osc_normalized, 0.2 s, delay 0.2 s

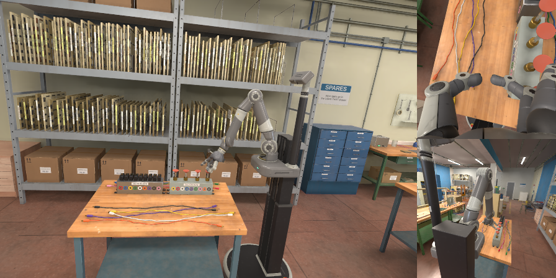R 508 -42 251, 53 16 -84, 8 -99 -14, 16, tips 0 -21 158, 30 122 159, 0 18 160, -30 122 159. Base. Camera 830 1588 925, -18 -95 -24, -98 16 8

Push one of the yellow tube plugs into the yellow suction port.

[-0.113, 0.159, -0.159, -0.008, 0.164, 0.025, 0.80, 0.000, 0.000, 0.000, 0.000, 0.000, 0.000, 0.000, 0.000, 0.000, 0.000, 0.000, 0.000, 0.000, 0.000, 0.000]
